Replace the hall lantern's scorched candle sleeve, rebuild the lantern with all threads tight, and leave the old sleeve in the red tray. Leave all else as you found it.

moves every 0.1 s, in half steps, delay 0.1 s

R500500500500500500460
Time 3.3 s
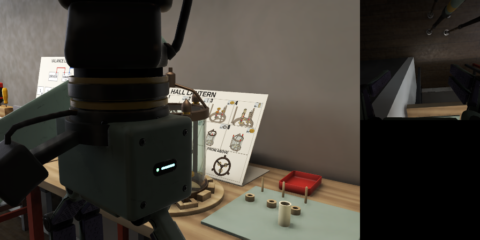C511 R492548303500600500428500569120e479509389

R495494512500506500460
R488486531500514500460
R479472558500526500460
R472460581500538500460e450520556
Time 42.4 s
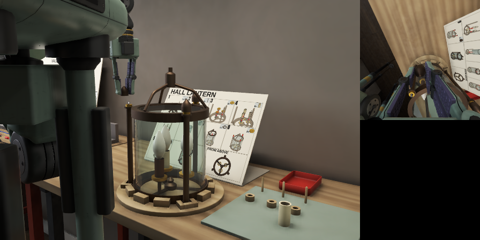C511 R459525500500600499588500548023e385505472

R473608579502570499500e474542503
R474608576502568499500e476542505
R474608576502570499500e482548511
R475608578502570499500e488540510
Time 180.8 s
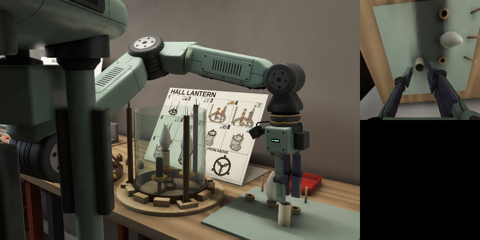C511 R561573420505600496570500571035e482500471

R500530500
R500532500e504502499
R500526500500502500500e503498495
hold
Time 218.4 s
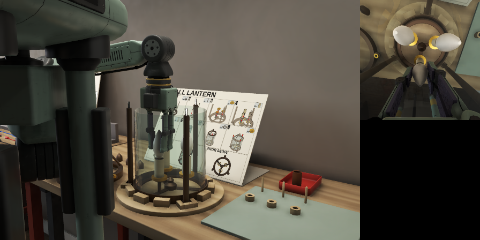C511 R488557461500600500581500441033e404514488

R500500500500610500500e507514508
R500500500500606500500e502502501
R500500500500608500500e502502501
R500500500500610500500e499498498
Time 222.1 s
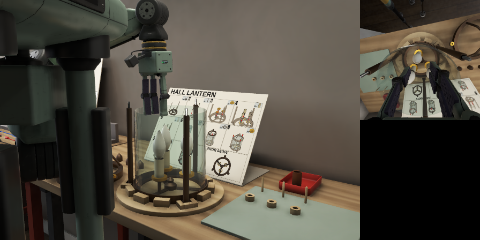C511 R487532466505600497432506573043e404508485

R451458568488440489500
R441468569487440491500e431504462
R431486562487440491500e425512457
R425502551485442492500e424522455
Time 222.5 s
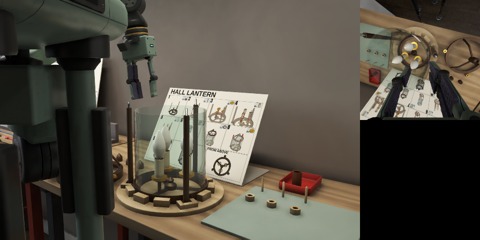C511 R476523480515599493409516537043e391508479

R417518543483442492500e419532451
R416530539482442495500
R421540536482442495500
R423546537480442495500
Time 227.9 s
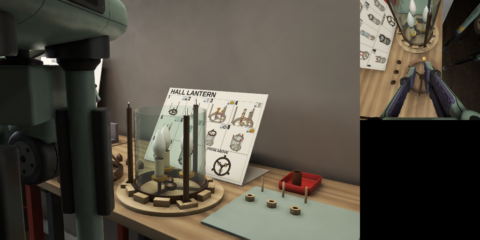C511 R433531506542587473445500417019e362518455

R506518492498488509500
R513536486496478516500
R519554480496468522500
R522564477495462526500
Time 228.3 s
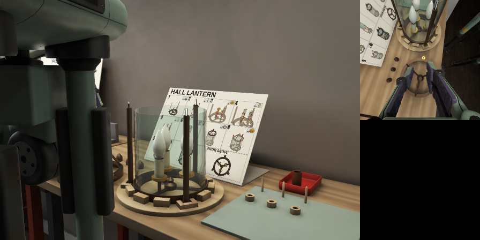C511 R435536504538589476455495411030e362516453

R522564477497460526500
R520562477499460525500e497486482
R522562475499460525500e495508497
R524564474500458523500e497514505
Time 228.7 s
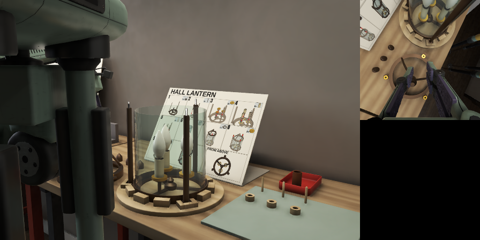C511 R440549499526595483483487402030e361512448

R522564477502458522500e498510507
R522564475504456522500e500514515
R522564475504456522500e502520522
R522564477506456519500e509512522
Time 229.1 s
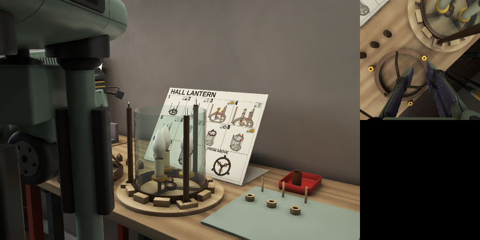C511 R444563494514599491516489402030e360515450

R522564477508456519500e514508527
R520558477507460517500e517502528
R516544483506470513500e513512530
R511528488505478509500e510516526
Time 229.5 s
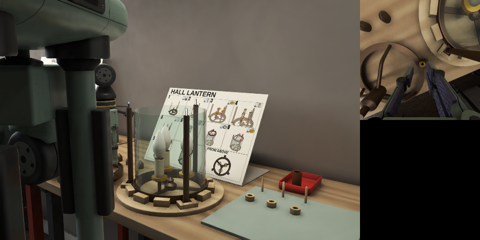C511 R449576489503600498544497410030e363517455

R504514493e502516514
R501504498
hold
hold
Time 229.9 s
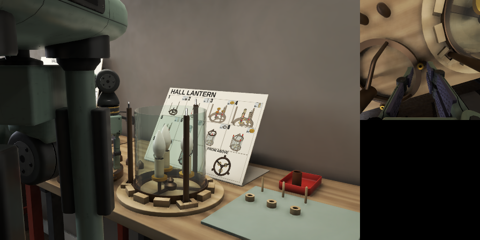C511 R450578488500600500551500414030e364519459

R502510499500500500497
R502522499
R502524499
R502520501
R500516500
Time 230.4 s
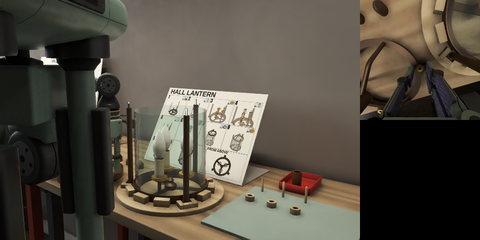C511 R450582488500600500551500414027e364520459

R500514500
hold
hold
hold
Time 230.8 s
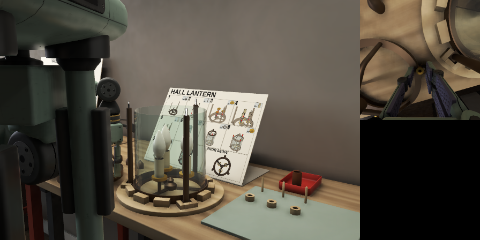C511 R450584488500600500551500414027e364521460

R500500500500500500486
hold
hold
hold
hold
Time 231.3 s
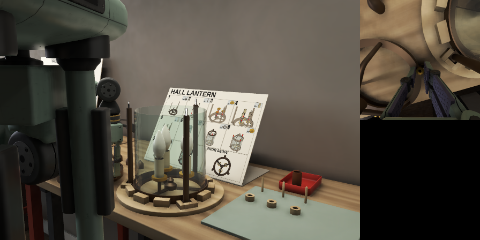C511 R450584488500600500551500414017e364521460

hold
R500500500500500500496
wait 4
R503496497
R505494494
hold
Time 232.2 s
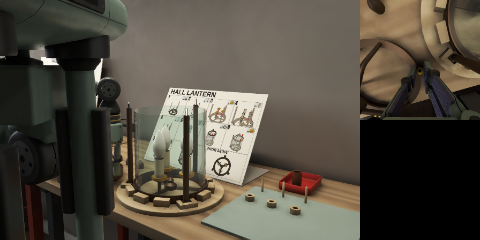C511 R450584487500600500551500414016e364521460

hold
R500500500
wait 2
R503500497
R505502494
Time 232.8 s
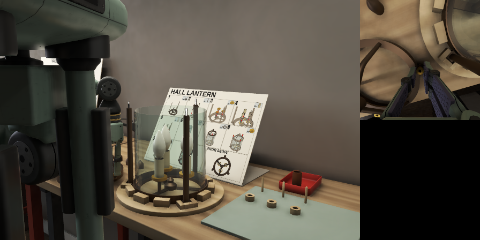C511 R451583487500600500551500414016e364521460

R505504494
R503506497
hold
hold
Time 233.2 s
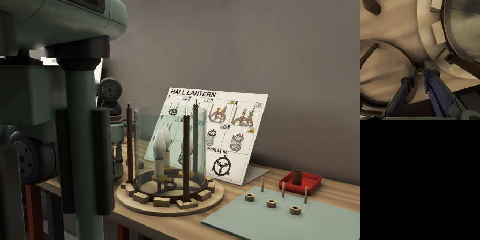C511 R452584486500600500551500414016e365521461

hold
R500500500500500500512
hold
hold
hold
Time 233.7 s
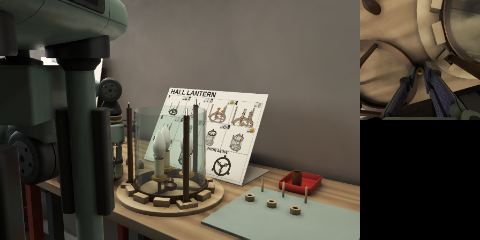C511 R452584486500600500551500414024e365521461

hold
hold
R500480500500500500514
R498460501499502498500
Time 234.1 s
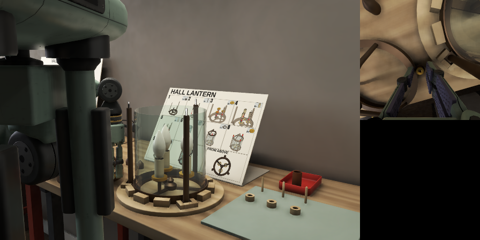C511 R452584486500600500551500414028e365521461

R492454507498510494500
R485460513495522491500
R477460521494530485500
R470458527493536483500
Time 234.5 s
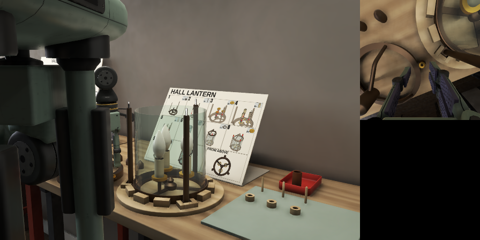C511 R449575488504600498541496409042e363521458

R467456530494538481500
R467458528496538480500
R465458531498538480500e486534489
R463458532498540478500e489512484
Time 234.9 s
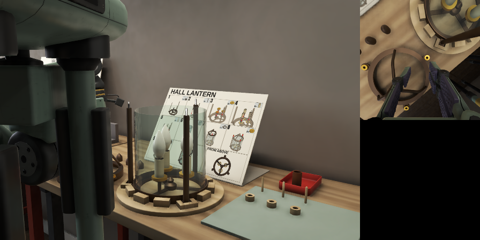C511 R443566494517598491514489402042e358530455

R463460532498538478500e491500484
R461462532500538479500e494492485
R458468533503538476500e494498487
R454476534503536476500e494494485
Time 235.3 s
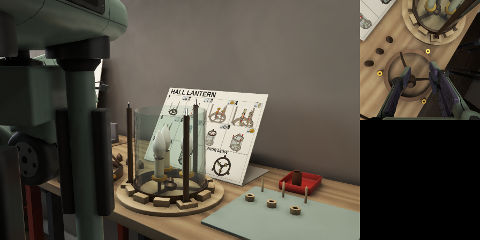C511 R435557501529594484485488402042e356532452

R449486534505536476500e493492483
R449494534505534476500e496488485
R458498527506528479500e497492488
R468500520506522484500e499500498
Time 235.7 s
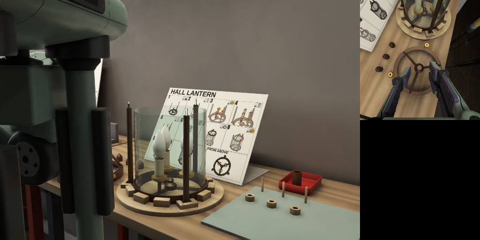C511 R425555508541588478460496409042e355530449

R482500509e498508501
Re501504502
hold
R500500500
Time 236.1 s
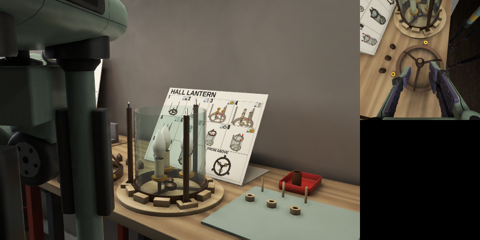C511 R422555509544587476453500412042e354531448

R502500499500500500496
R513508494
R525516486
R532526482
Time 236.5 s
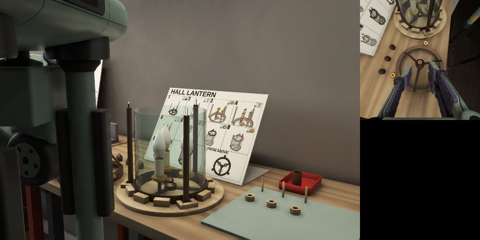C511 R423556509544587476453500412038e354531448

R529532485
R518540491
R509542495
R502536499
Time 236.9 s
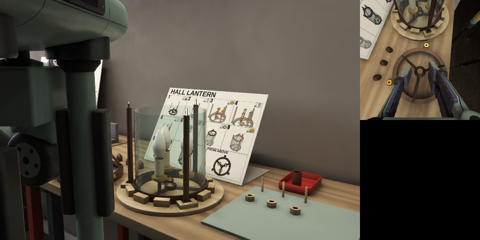C511 R428563506544587476453500412038e354534448

R500526500
R500514500
hold
hold
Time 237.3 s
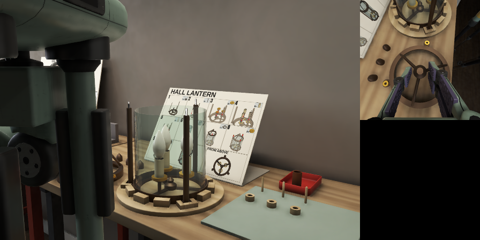C511 R428568506544587476453500412038e353538447

R500500500500500500481
hold
hold
hold
hold
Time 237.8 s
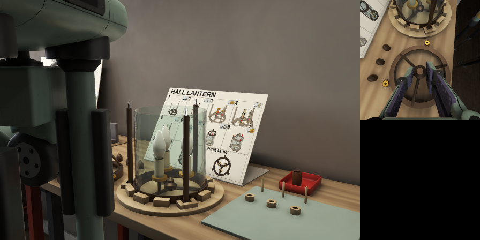C511 R428568506544587476453500412028e353538448

hold
hold
hold
hold
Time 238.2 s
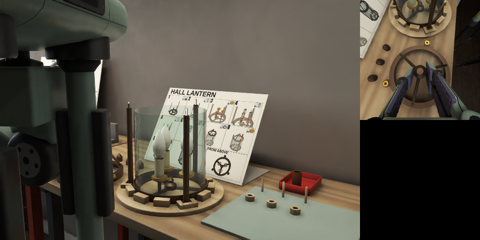C511 R428568506544587476453500412028e353538448

hold
R500482500
R500460500
R502430499500504500500
R500406500500508500500e517448516
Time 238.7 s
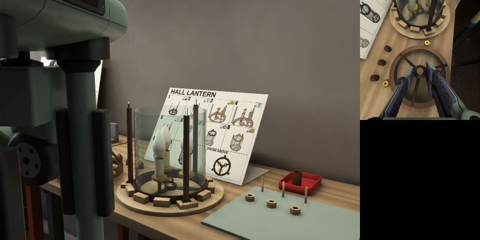C511 R428563506544587476453499412028e353536448

R504394501502510499500e522440519
R509394502502510499500e525444522
R515396502501510498500e531446526
R520400503499510498500e533450526
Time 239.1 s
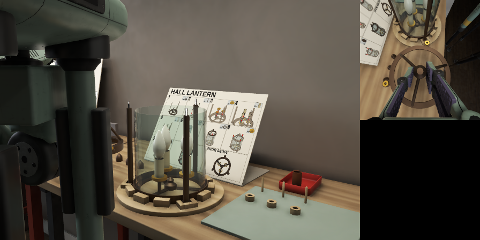C511 R430543506541587473446499416028e358525452

R525400501500510500500e539446528
R532402501500510500500e544446531
R541408505502510499500e549448532
R552412506501510498500e553452532
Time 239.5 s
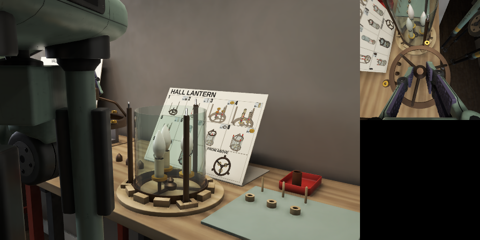C511 R435523507539587470440499420028e366514458

R564422506501510498500e561454536
R573430506502510499500e565456537
R583440505502510499500e569460536
R588450503502510499500e570466534
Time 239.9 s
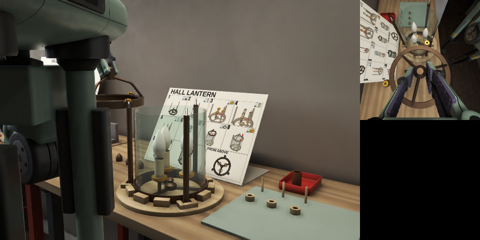C511 R449508508537587468434500425028e378504466

R591460496501510498500e565476531
R592466488501510498500e563490536
R587470470502510499500e555496532
R583472455500510500500e551504533
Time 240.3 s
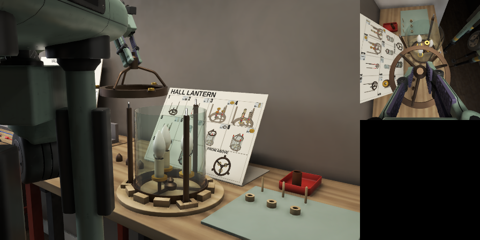C511 R468500506535587466429501429028e393499473

R573470437498512499500e542500523
R563472430496512499500e535494513
R556472421498512501500e533498513
R553474418500510500500e531498512
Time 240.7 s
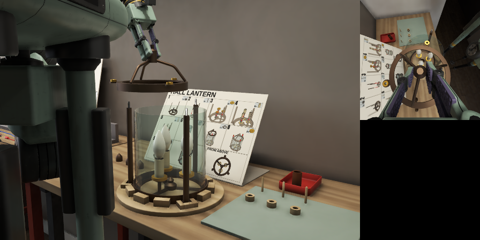C511 R483496493532587462424500435028e402498478

R551482416499510498500e530506516
R545494420498510499500e528512519
R535518434498510501500
R523538452498510501500
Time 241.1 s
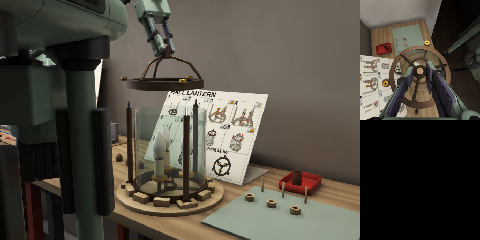C511 R493494476530587460419500441028e408499481

R511546474
R502542493
R497532503
R497520503
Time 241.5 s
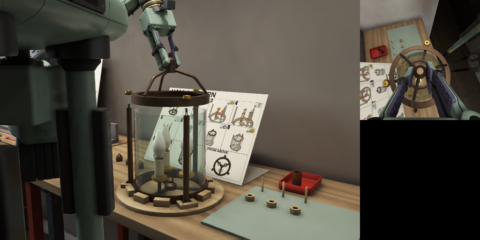C511 R495504471528586458417500444028e407504484

R498508501
hold
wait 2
R500496500
R500500500
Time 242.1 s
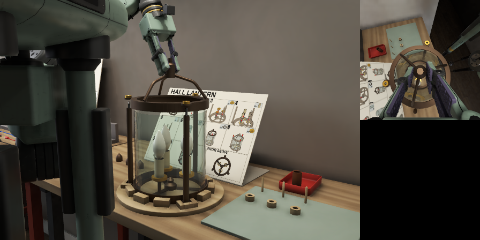C511 R495506471528587458417499444028e406506485

R500504500
R498506501
R498506501
R498506501
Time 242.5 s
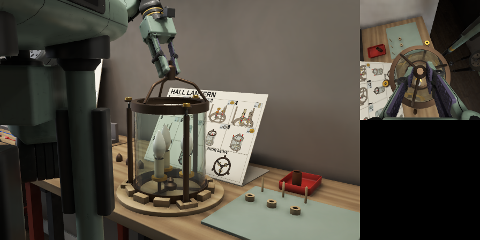C511 R495508471528587458417499444028e405507485

R500506500
R500504500
R498504501
R498504501
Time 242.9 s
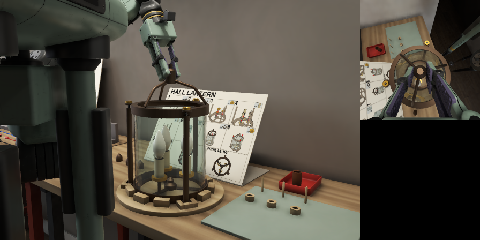C511 R495510471528587458417499444028e405508485

R498506501
R498506501
hold
R500498500
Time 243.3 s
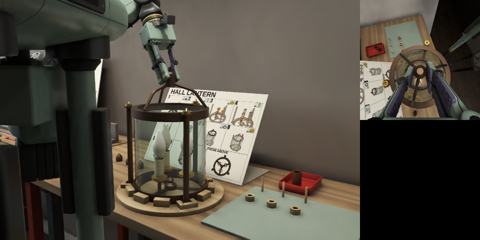C511 R495512471528586458417500444028e404509486

hold
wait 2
R499502498500500500515
hold
hold
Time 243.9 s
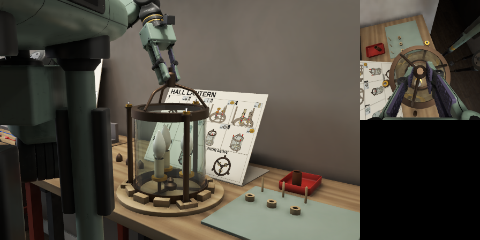C511 R495512471528586458417500444028e404510486

hold
hold
hold
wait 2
R493476512500500500496
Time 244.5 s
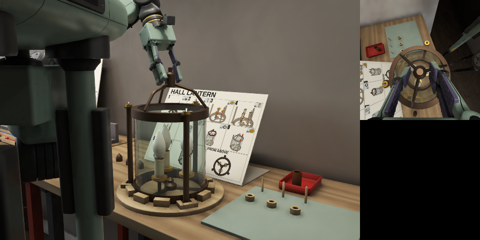C511 R495512471528586458417500444043e404510486

R484454523501498502500e507474490
R477444534500490506500e505462482
R472454541498478513500
R465476558496464522500
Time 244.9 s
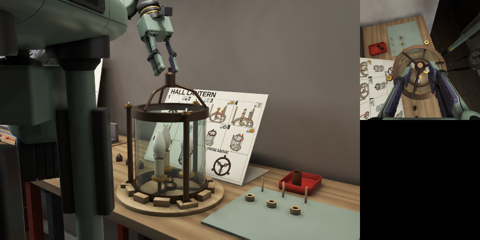C511 R492505475528587459419498441039e405505484

R459504572498452528500
R457532575498446530500
R459552572498442530500
R468568561498444528500e473512493
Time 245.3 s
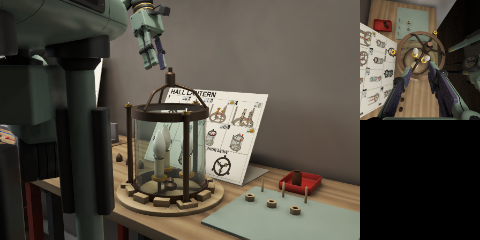C511 R484505489524591465443484419039e402500479

R472580554500442527500e474518497
R476586547500442527500
R477588542502440527500e473514493
R482586537503442524500e475522501
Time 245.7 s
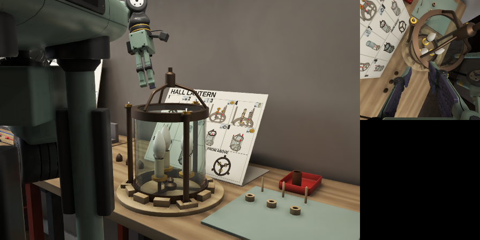C511 R478520501518594472484475404039e396502478

R482590537504440522500e475522501
R483588536504442520500e478528504
R485590534506440519500e482524503
R487590533505440517500e483528505
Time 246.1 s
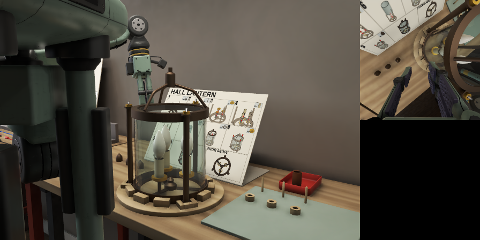C511 R475539508512597481529478407039e392507478

R484590532507440517500e485530506
R484590532508440514500e486522502
R484588532508440514500e489526505
R484590532510438512500e491536511
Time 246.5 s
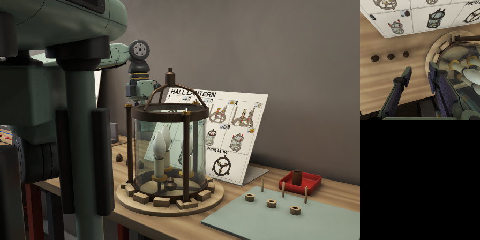C511 R472558515507599489568487428039e389513479

R486590531510440512500e492530509
R487576527509448510500
R491556519508462506500
R493536512505474503500
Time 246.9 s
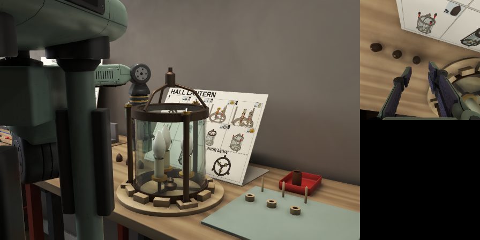C511 R469576521501600497592498461039e388518481

R496522507502486501500
R499510502502492501500
R500502500
hold
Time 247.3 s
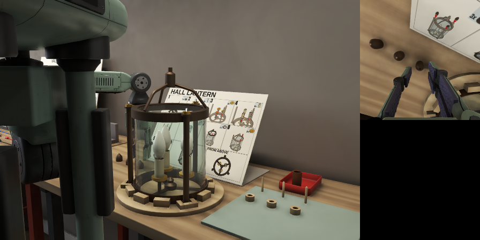C511 R468581523500600500596500473039e388518482

hold
R501520502500502500497
R501538502
R500542500
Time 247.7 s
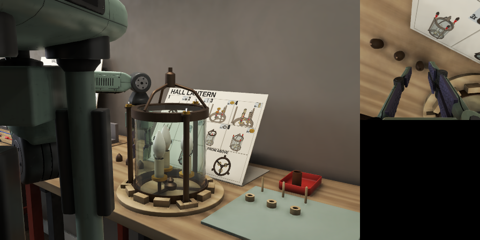C511 R468583523500600500596500473037e388519482

R498530501
R500518500
hold
hold
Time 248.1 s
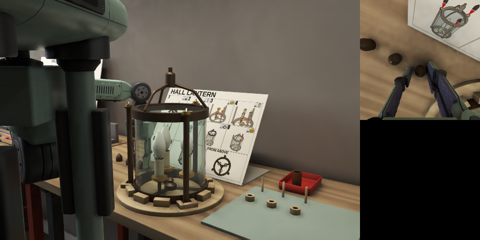C511 R468589524500600500596500473036e388522483

R500498500500500500483
hold
hold
hold
